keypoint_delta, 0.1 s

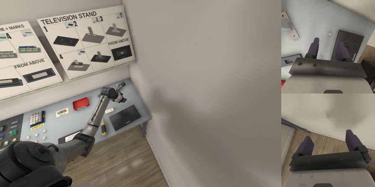R 245 793 -262, 48 63 60, 76 5 -65, 94. L -144 749 464, 41 86 30, 57 1 -82, 50. Base. Head 40 56. Camera 862, 0 83 56, 100 0 0

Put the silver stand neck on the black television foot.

R500500500 L475499536498497537476494518 B500500500 E500500
